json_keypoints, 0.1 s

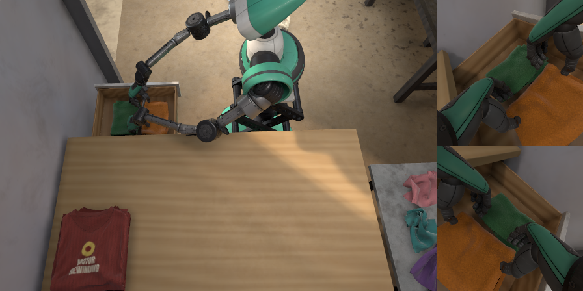R 633 6 737, -26 10 -96, 94 24 -23, 47, tips 15 16 125, 21 78 126, 4 78 125, -13 79 122, -28 81 110. L 630 138 732, -26 -11 -96, -95 23 23, 47, tips 15 -15 124, 21 -78 125, 4 -78 125, -12 -79 122, -28 -80 110. Base. Camera 263 896 2176, -2 -40 -92, -100 4 0
{"right": {"points": [664.1, -6.2, 852.7, 601.7, -2.0, 744.9, 665.1, 13.8, 729.7], "thumb": [14.5, 15.8, 124.5], "index": [21.2, 77.7, 125.6], "middle": [3.8, 78.0, 125.4], "ring": [-13.0, 78.5, 121.7], "little": [-27.6, 81.0, 109.6]}, "left": {"points": [660.5, 151.5, 847.4, 597.9, 146.2, 739.8, 661.6, 130.8, 724.5], "thumb": [14.8, -15.5, 124.4], "index": [21.0, -77.7, 125.3], "middle": [4.2, -77.8, 125.3], "ring": [-12.1, -78.6, 121.7], "little": [-27.8, -80.2, 109.5]}, "base": [0.0, 0.0, 0.000]}

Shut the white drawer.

{"right": {"points": [658.8, -8.0, 869.7, 598.6, -3.1, 760.6, 663.6, 13.2, 746.9], "thumb": [14.6, 15.5, 124.5], "index": [21.1, 78.2, 125.6], "middle": [3.8, 78.1, 125.3], "ring": [-12.9, 78.7, 121.7], "little": [-27.6, 81.4, 109.6]}, "left": {"points": [655.1, 153.7, 864.5, 594.9, 146.9, 755.4, 660.0, 131.8, 741.7], "thumb": [14.8, -14.9, 124.4], "index": [21.0, -77.9, 125.3], "middle": [4.3, -77.9, 125.3], "ring": [-12.1, -78.8, 121.7], "little": [-27.8, -80.4, 109.5]}, "base": [-0.2, 0.1, 0.000]}
